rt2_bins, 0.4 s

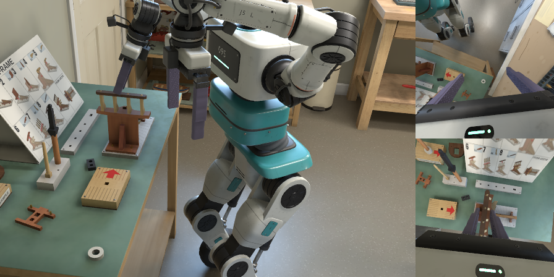R 425 -134 230, 30 -18 -94, -51 -86 0, 31. L 408 345 379, 0 0 -100, 0 100 0, 128. Base. Camera 742 1129 864, -38 -76 -53, -91 42 6

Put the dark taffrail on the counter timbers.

0 128 128 185 128 128 128 193 128 128 128 128 128 128 0 128 128 128
